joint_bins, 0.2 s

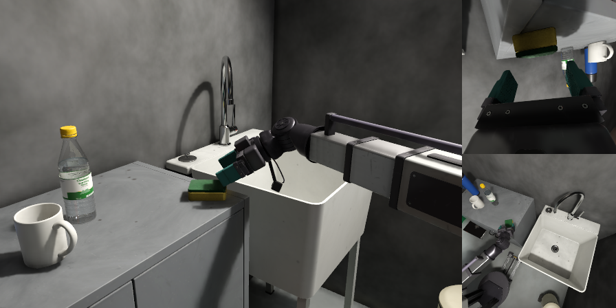R joints 20 88 88 54 -61 -71, 717 -109 970, 70 50 -52, -58 81 0, 88. Torso joints 595. Base. Camera 180 558 1309, 58 -75 -33, -79 -61 -1

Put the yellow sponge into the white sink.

128 128 128 128 128 128 239 125 128 128 128
